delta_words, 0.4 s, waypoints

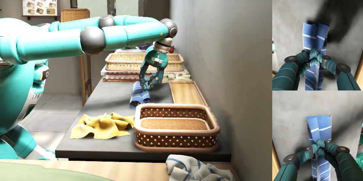R 43 321 1180, -32 95 2, -95 -32 4, 0, tips 0 -8 146, 12 5 147, -12 5 147. L 50 324 1327, -32 95 1, 94 32 -5, 0, tips 0 7 147, 12 -8 148, -12 -6 147. Base. Camera 391, 0 27 96, 100 0 0

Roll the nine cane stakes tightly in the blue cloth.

R right 7 down 15 tipleft 1t500520490i500486493m500486493 L right 7 down 16 tipaway 0 open 1t500478488i500516493m500516492 B500500500
